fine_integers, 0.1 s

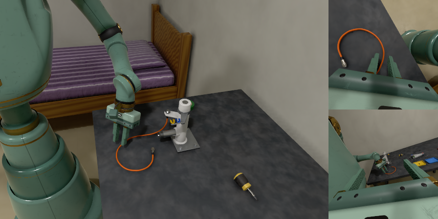R 269 -87 339, 12 99 -7, 99 -12 -10, 110. L 250 312 39, 20 -25 -95, -82 -57 -2, 25. Camera 801 178 624, -68 38 -62, 45 89 5
26928,-8653,33876,-13943,-11177,-11856,11000,25014,31186,3855,26379,-13748,4415,2526

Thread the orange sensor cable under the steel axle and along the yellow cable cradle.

26907,-8675,33929,-13936,-11181,-11863,11000,25041,31176,3032,26413,-13812,4175,2526
